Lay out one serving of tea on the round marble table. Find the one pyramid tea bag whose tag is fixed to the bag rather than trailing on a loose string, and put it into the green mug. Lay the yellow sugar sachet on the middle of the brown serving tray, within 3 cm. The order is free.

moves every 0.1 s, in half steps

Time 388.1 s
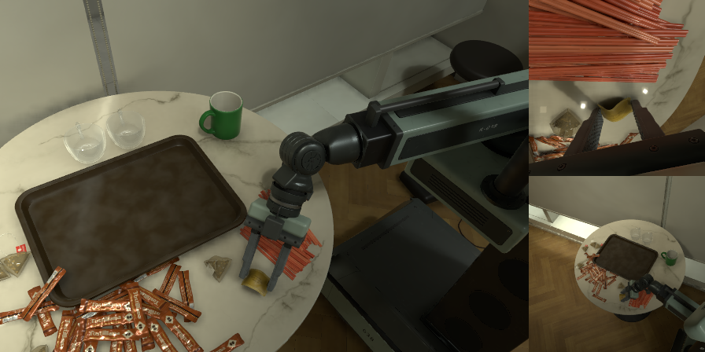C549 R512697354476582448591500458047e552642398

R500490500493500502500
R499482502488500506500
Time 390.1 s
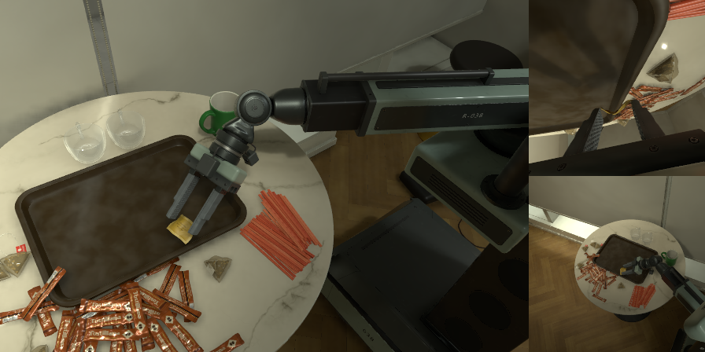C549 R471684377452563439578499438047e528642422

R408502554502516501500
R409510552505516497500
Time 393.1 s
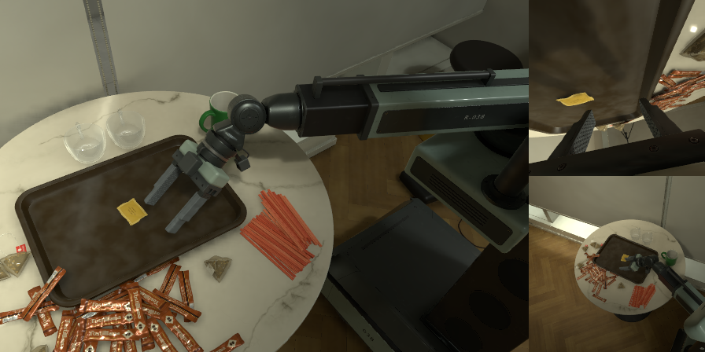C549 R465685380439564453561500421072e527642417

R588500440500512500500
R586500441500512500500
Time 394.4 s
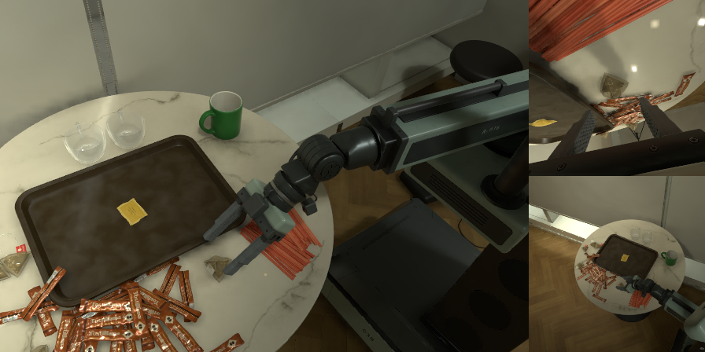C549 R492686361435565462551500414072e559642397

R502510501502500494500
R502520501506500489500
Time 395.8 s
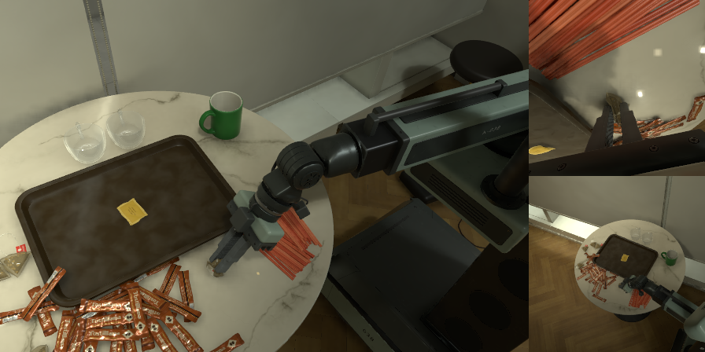C549 R492696361448580470551500414013e550642392

hold
hold
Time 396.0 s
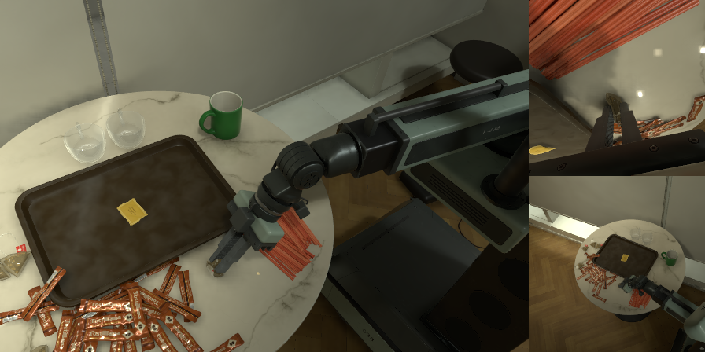C549 R492696361448580470551500414013e550642392

R500498500
R500492500e502494501
R500482500e502482501
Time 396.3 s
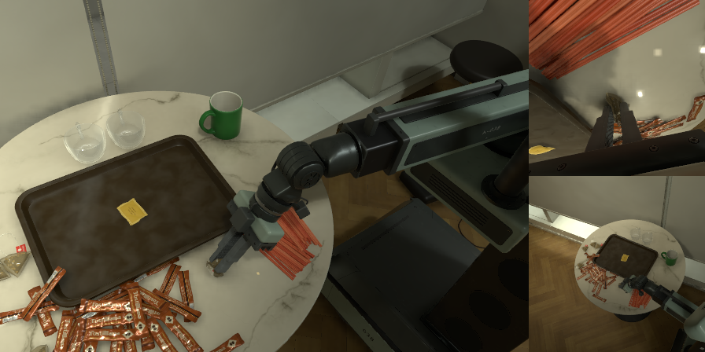C549 R492696361448580470551500414013e550642392

R500468500e502468501
R500456500e502460501
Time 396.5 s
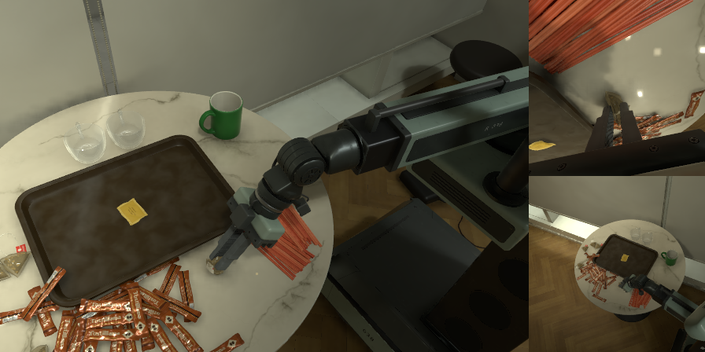C549 R492693361448580470551500414013e550639392

R500446500e506454502
R500440500e509454505
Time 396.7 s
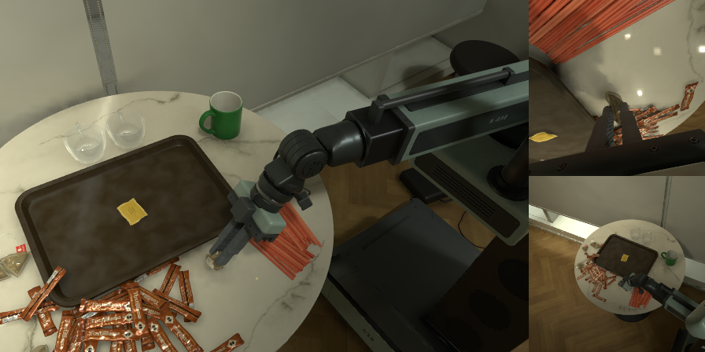C549 R492687361448580470551500414013e550634392

R500442500e507454503
R500444500e505454504
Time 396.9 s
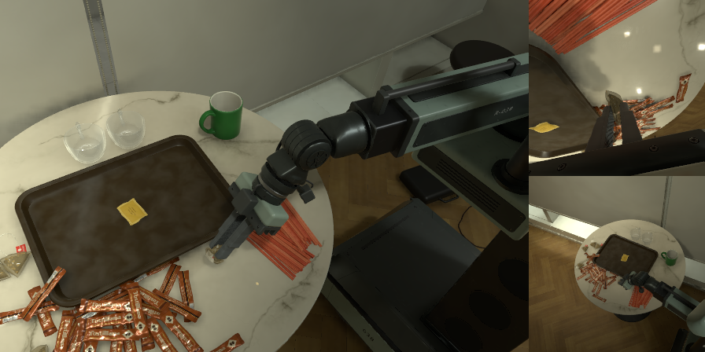C549 R493682361447579469551500414013e551629392

R500446500e502454501
R500446500e503454503
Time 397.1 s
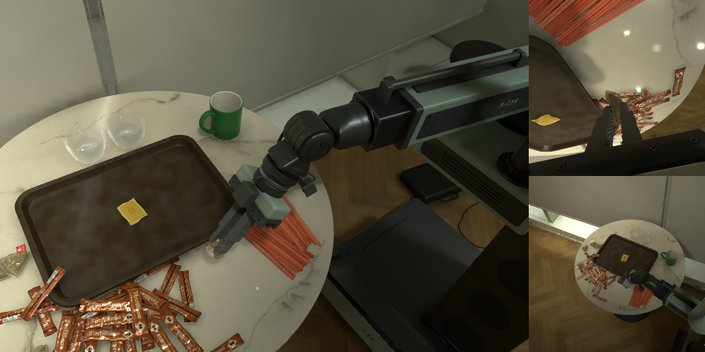C549 R493677361447579469551500414013e551624392

R500446500e502454501
R500446500e502454501
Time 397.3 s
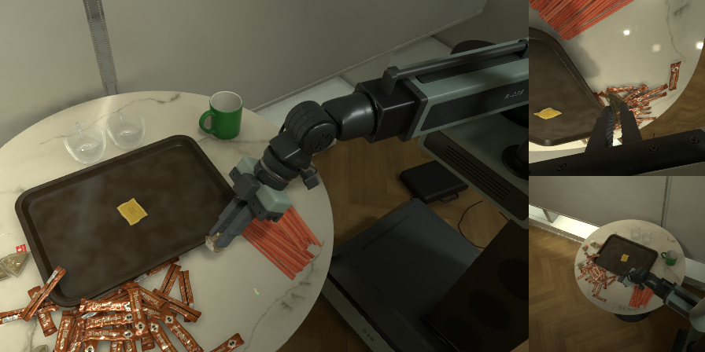C549 R493672361447579469551500414013e551619392

R500448500e502454501
R500446500e502454501
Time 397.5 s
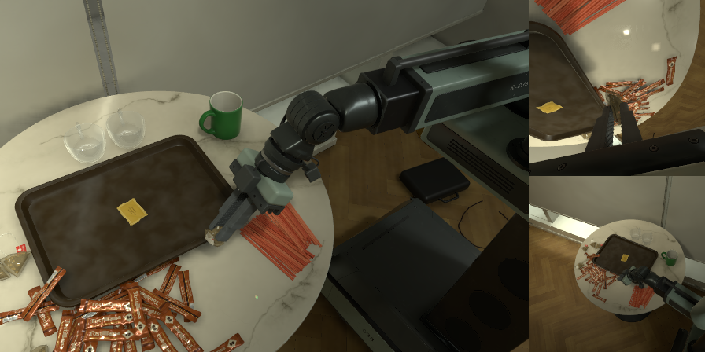C549 R493667361447579469551500414013e551614392

R500446500e502454501
R500448500e502454501
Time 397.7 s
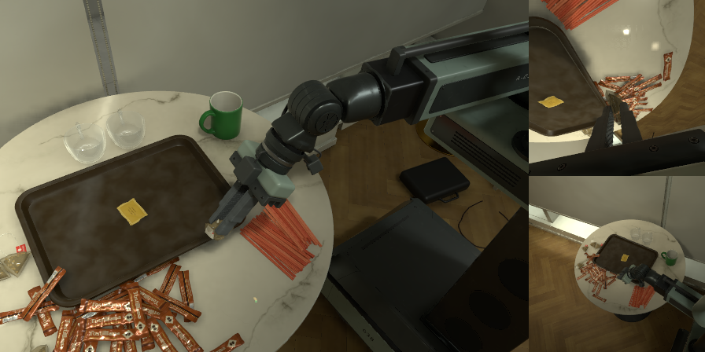C549 R493662361447579469551500414013e551609392

R500454500e497454497
R500466500e494460498
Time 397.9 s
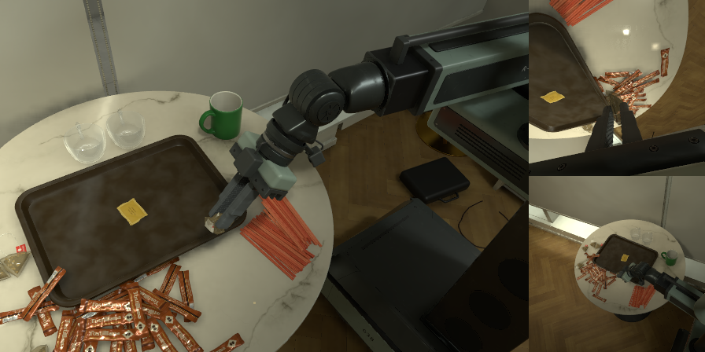C549 R493657361448580470551500414013e550604392

R500482500e496478499
hold
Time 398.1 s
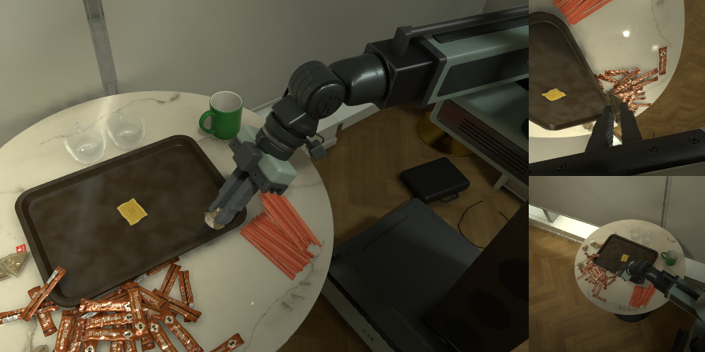C549 R493655361449580470551500414013e550601392

hold
hold
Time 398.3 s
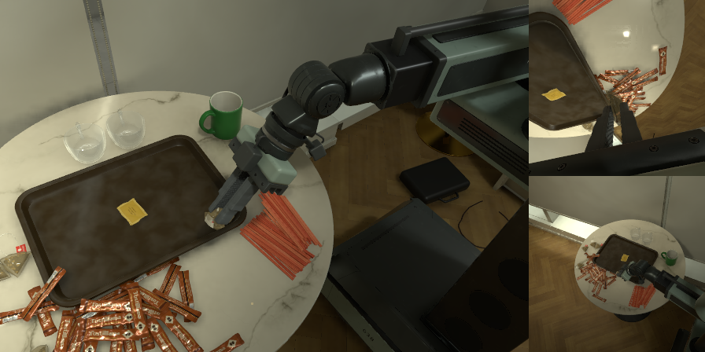C549 R493655361449580470551500414013e550601392

hold
hold
R501498521
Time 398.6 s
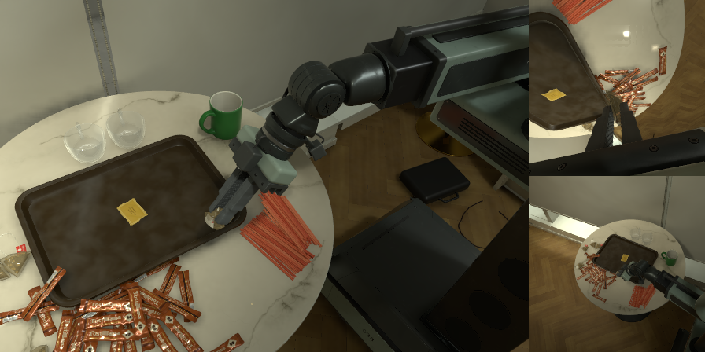C549 R493655362449580470551500414013e550601392

R499498546500502500500
R499498571500504500500
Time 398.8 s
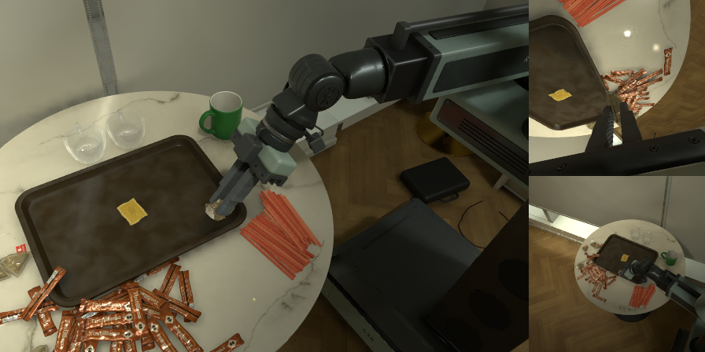C549 R492655368448580470550500413013e550601395

R498500586500506500500
R498500598500508500500
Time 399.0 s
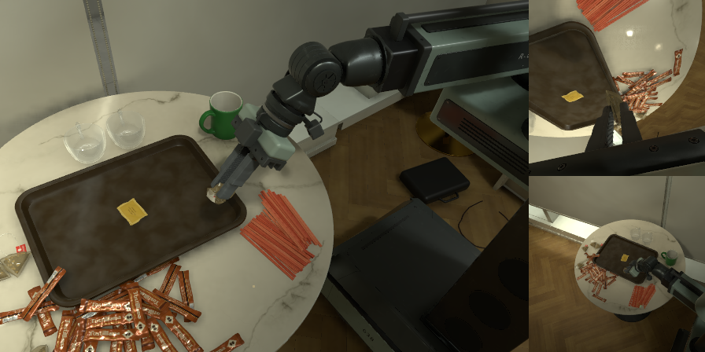C549 R492655377447580471548500412013e551601402

R498500604500508500500
R498502607501506498500
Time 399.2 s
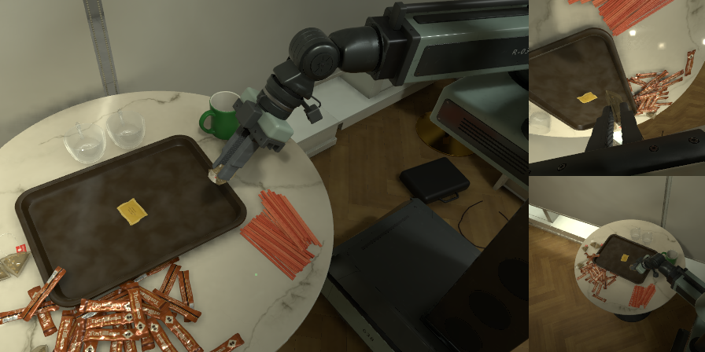C549 R492655388447580472546500411013e552601411

R498506607503506497500
R497516608506508489500
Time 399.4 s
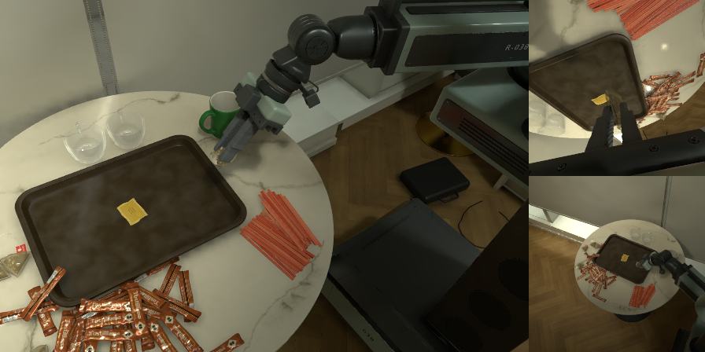C549 R492655400448581474544500410013e552601419

R497526606509508482500
R495534604513506474500
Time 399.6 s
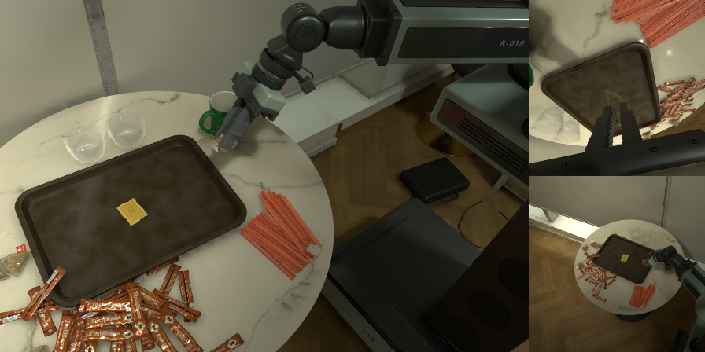C549 R491658411453586478542500409013e549601426

R495538604514506470500
R497536603516508467500
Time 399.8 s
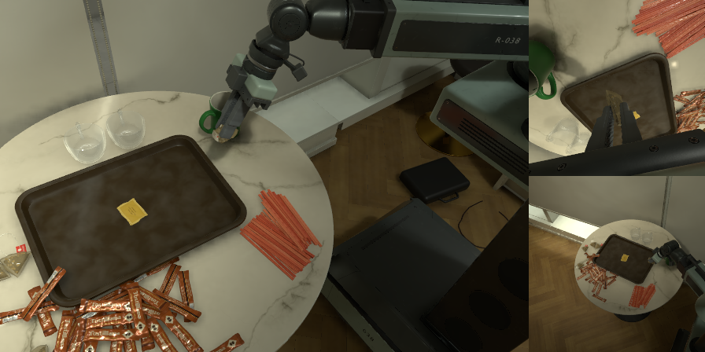C549 R491662422462591483540499408013e543601433

R497532603516508464500
R497526603516506464500
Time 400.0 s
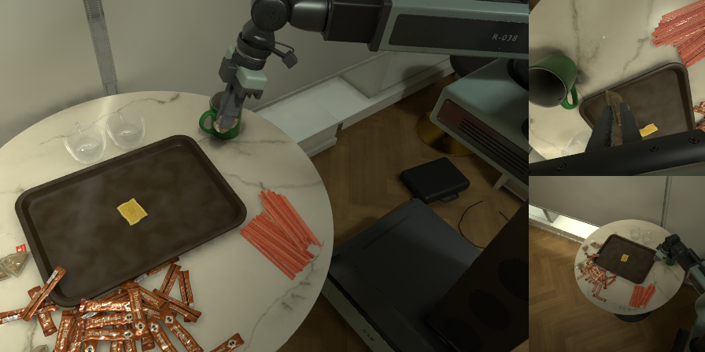C549 R491665432474596489537499407013e535601438

R497520603515506466500
R498514598512506469500
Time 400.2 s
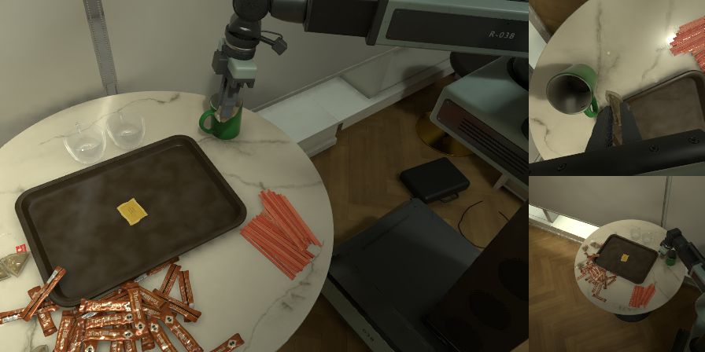C549 R490667443485599494535499406013e527601445

R498508588511506473500
R498504573509506479500
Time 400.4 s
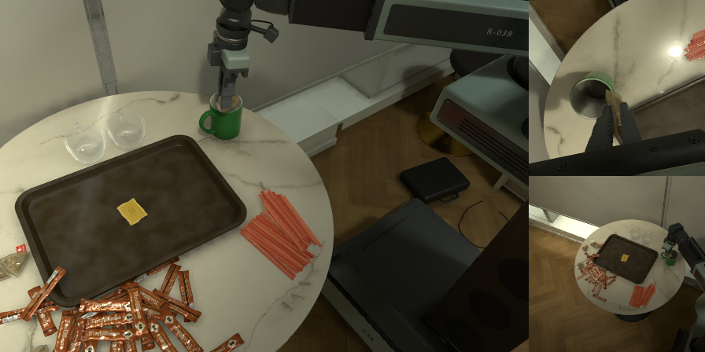C549 R490668452494600497534499406013e521601451

R499502558507504485500
R499500543505502491500
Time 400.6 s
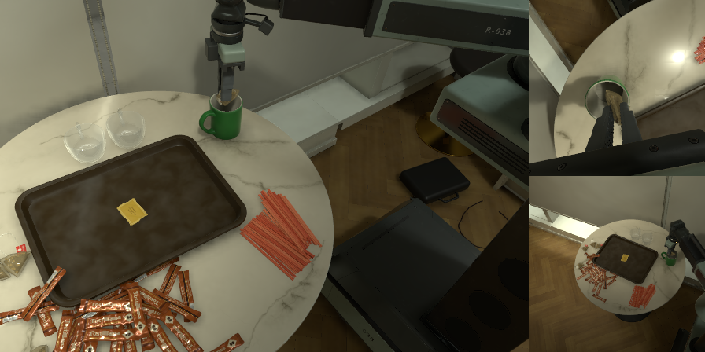C549 R490668458498600499532499405013e517601455

R499500527504502495500
R500500513
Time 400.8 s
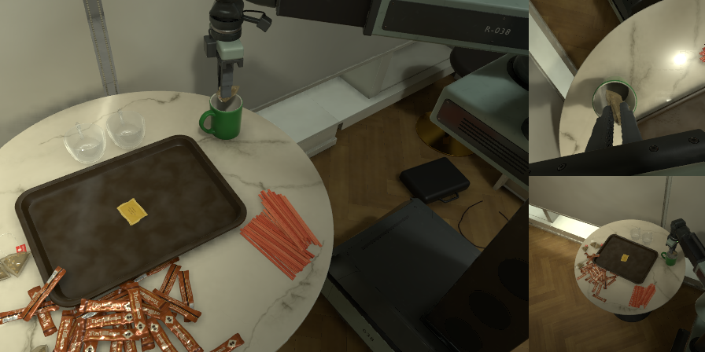C549 R490668460500600500532500405013e515601457

hold
hold
hold
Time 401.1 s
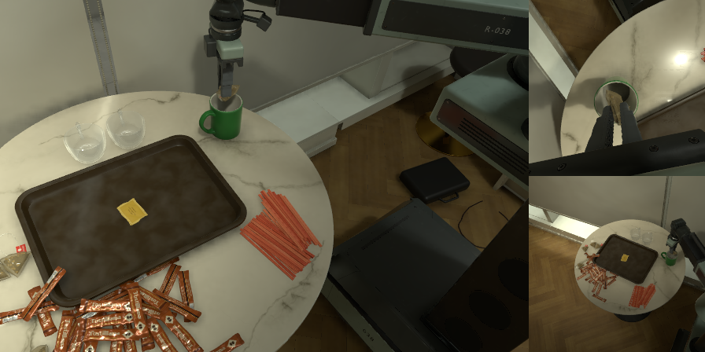C549 R490668460500600500532500405013e515601457

R500504500
R500514500e499516502
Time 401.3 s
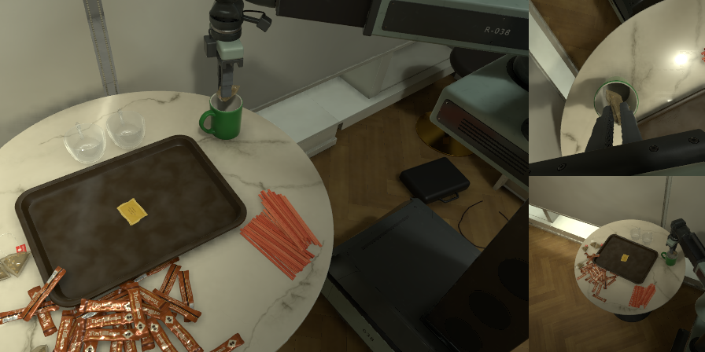C549 R490669460500600500532500405013e515601457

R500530500e499530502
R500546500e499540502
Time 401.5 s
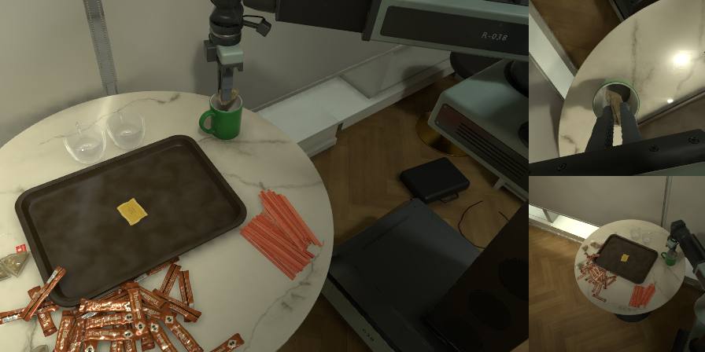C549 R490672460500600500532500405013e515604457

R500558500e499546502
R500560500e499546502
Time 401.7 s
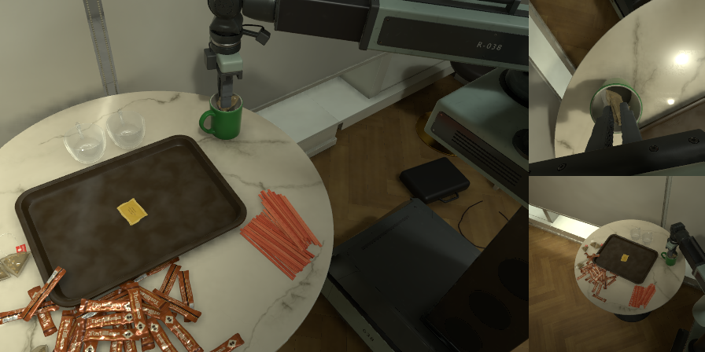C549 R490677460500600500532500405013e515609457

R500556500e499546502
R500558500e499546502
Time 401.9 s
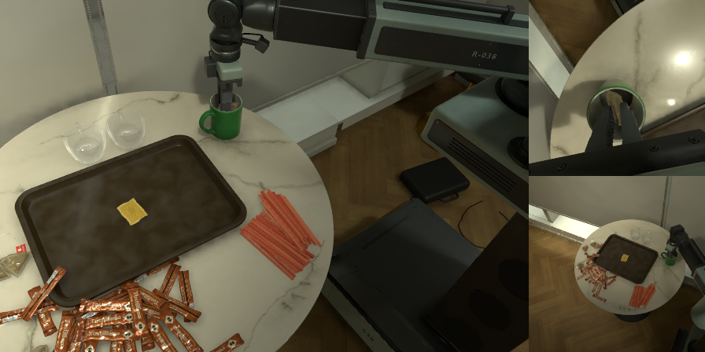C549 R490682460500600500532500405013e515614457

R500558500e499544502
R500554500e499546502
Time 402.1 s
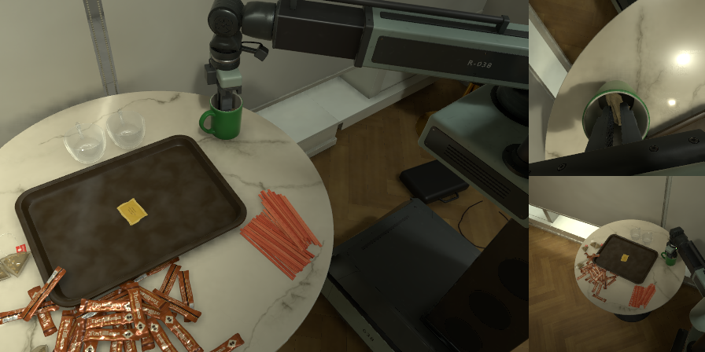C549 R490687460500600500532500405013e515619457

R500544500e499544502
R500526500
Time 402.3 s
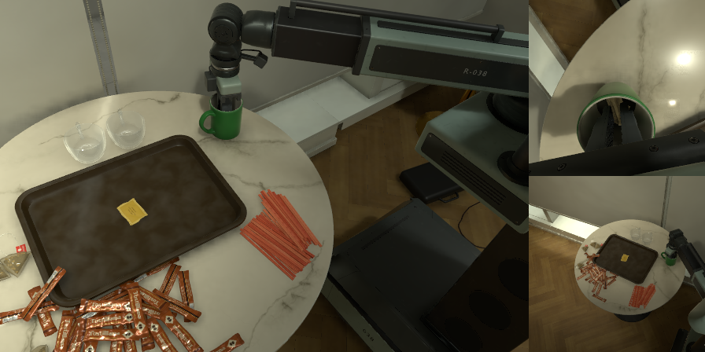C549 R490692460500600500532500405013e515624457

hold
hold
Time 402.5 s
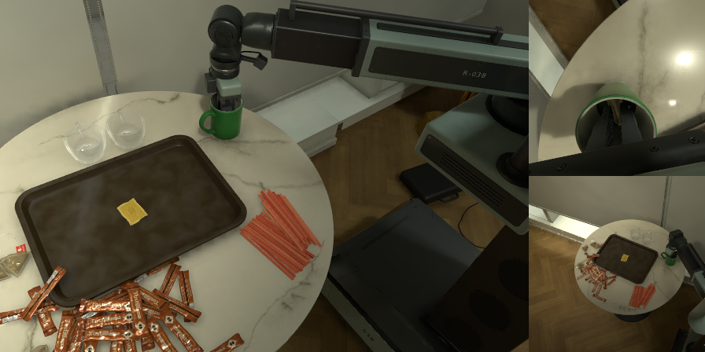C549 R490692460500600500532500405013e515625457

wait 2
R500500500500500500513
hold
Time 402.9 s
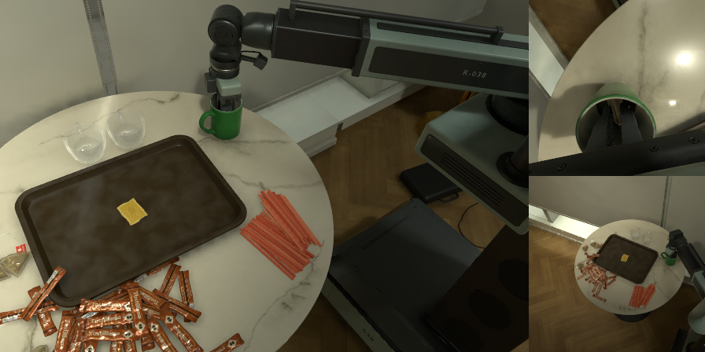C549 R490692460500600500532500405013e515625457

hold
hold
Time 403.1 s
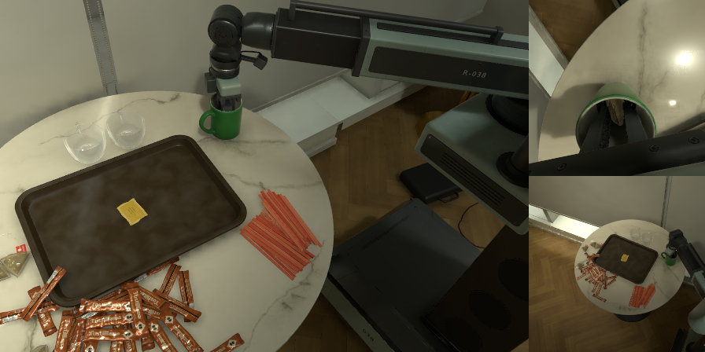C549 R490692460500600500532500405026e515625457

hold
hold
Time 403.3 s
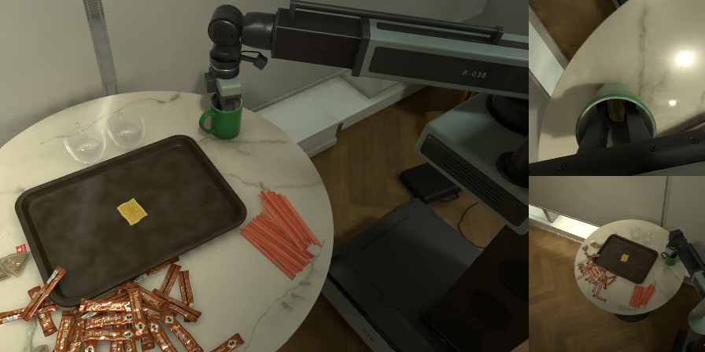C549 R490692460500600500532500405026e515625457

hold
hold
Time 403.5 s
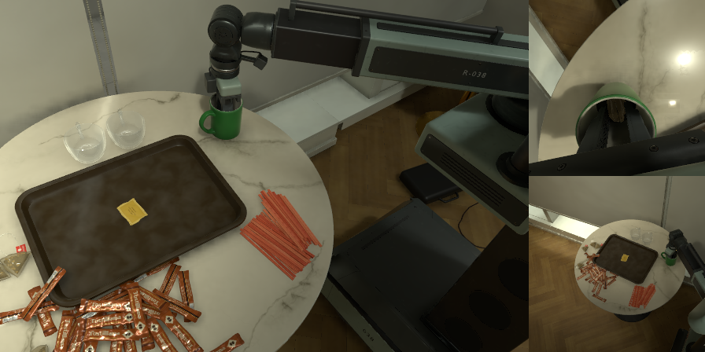C549 R490692460500600500532500405026e515625457

hold
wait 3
R500498500
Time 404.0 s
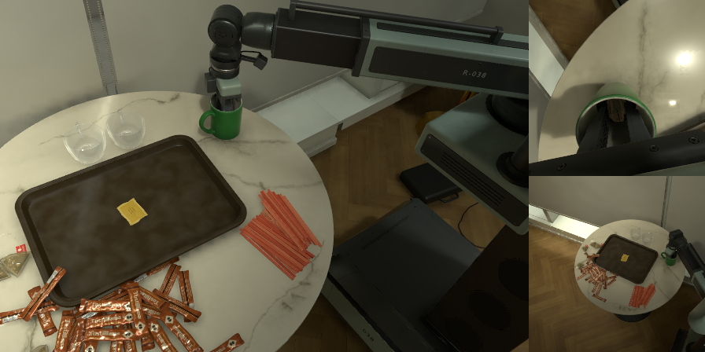C549 R490692460500600500532500405026e515625457

R500490500e499490502
R500476500e499476502
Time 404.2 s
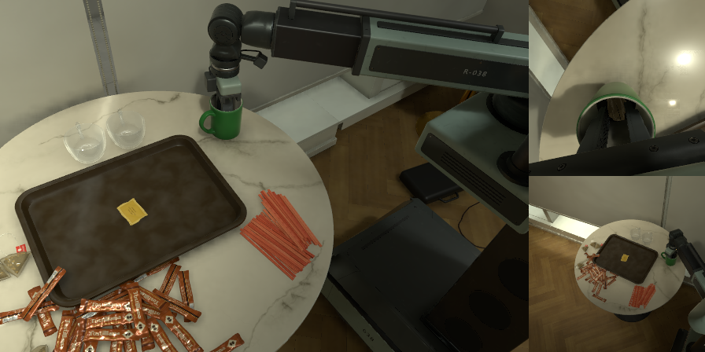C549 R490691460500600500532500405026e515624457

R500460500e500464500
R500448500e500454500
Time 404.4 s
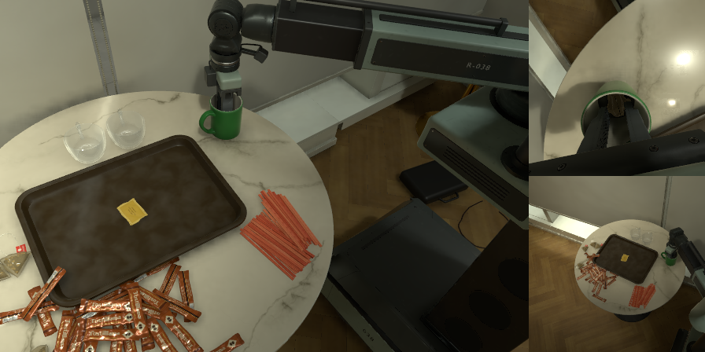C549 R490686460500600500532500405026e515620457

R500438500e500454500
R500440500e500454500
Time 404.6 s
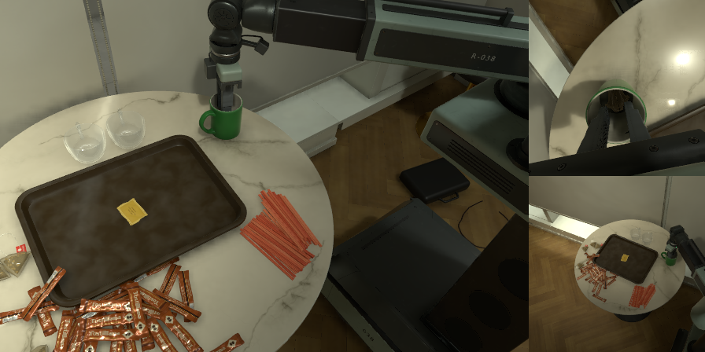C549 R490681460500600500532500405026e515615457

R500442500e500454500
R500442500e500454500
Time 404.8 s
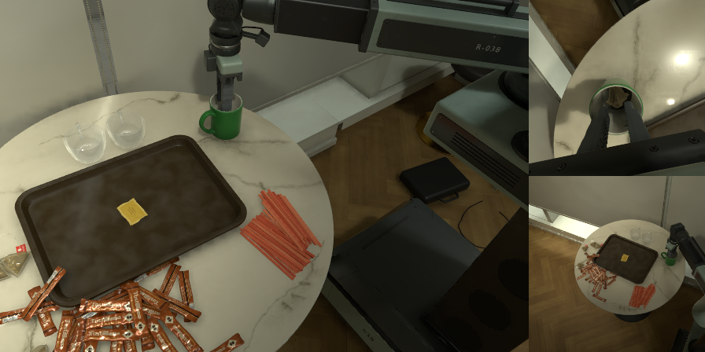C549 R490676460500600500532500405026e515610457

R500440500e502454501
R500440500e502454501
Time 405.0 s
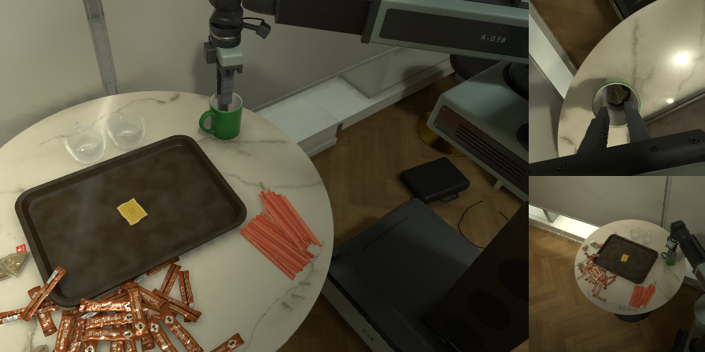C549 R490671460500600500532500405026e515605457

R500442500e502454501
R500444500e500454500
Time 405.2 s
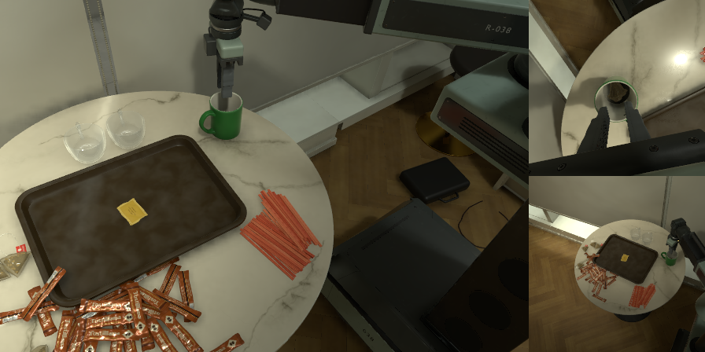C549 R490666460500600500532500405026e515600457

R500454500e500454500
R500472500e500472500
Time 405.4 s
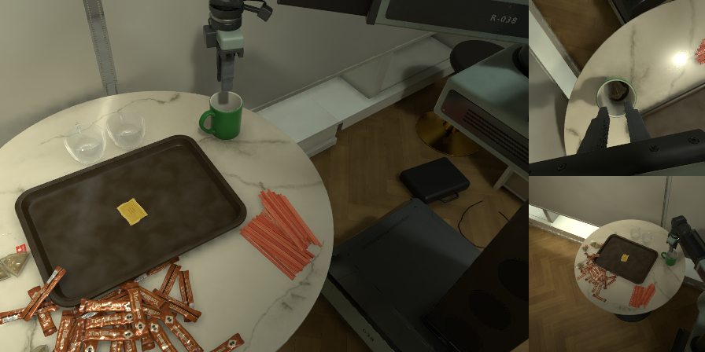C549 R490661460500600500532500405026e515595457

R500490500
hold
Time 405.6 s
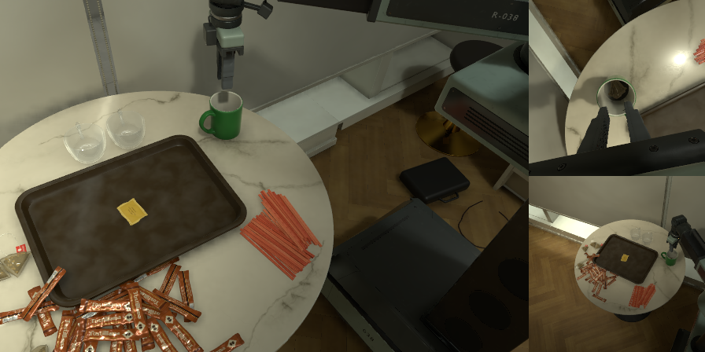C549 R490661460500600500532500405026e515594457

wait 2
R500500500500500500540
R500500500500500500540
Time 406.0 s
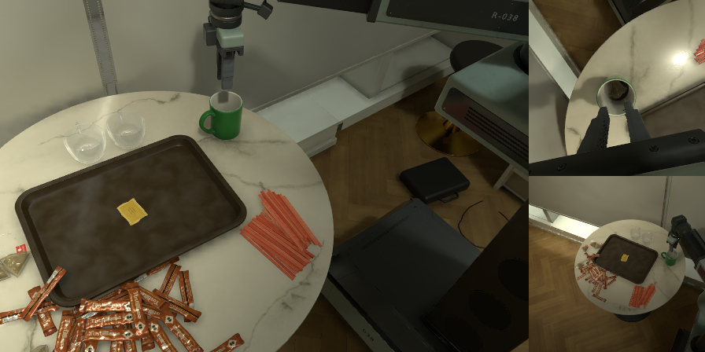C549 R490661460500600500532500405026e515594457

R500500500500500500540
R500500500500500500540
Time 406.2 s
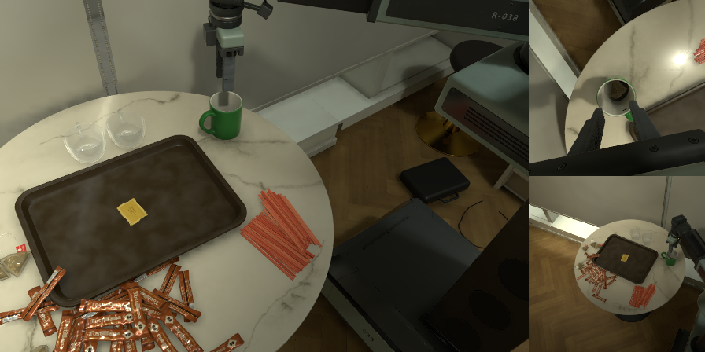C549 R490661460500600500532500405056e515594457

R500500500500500500529
hold
